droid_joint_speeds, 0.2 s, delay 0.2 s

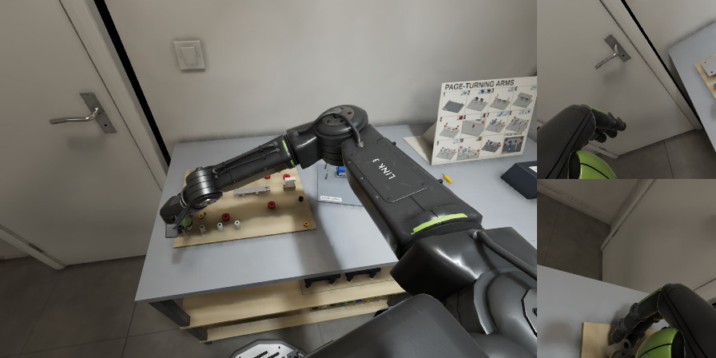R joints 88 16 -111 92 60 -38 46, 489 63 42, 0 0 -100, 66 75 0, 5, tips 15 37 124, 24 56 125, 6 58 125, -10 41 60, -21 40 54. L joints -2 120 34 125 104 -70 51, 378 274 375, 0 0 -100, -100 0 0, 96, tips 15 12 123, 21 -106 124, 4 -106 125, -13 -107 122, -28 -104 102. Torso joints 406. Base. Head -23 46. Camera 97 -30 577, 64 -27 -72, -39 -92 0

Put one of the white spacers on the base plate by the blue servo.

[0.27, 0.18, 0.07, 0.17, 0.33, -0.09, -0.18, 1.00, 0.000, 0.000, 0.000, 0.000, 0.000, 0.000, 0.000, 0.000, 0.000, 0.000, 0.000, 0.000, 0.000, 0.000, 0.000, -0.02, 0.00, 0.01, 0.01, -0.02, 0.00, 0.01, 0.00, 0.000, 0.000, 0.000, 0.000, 0.000, 0.000, 0.000, 0.000, 0.000, 0.000, 0.000, 0.000, 0.000, 0.000, 0.000, 0.004, 0.000, 0.000, 0.00, 0.00, 0.00]
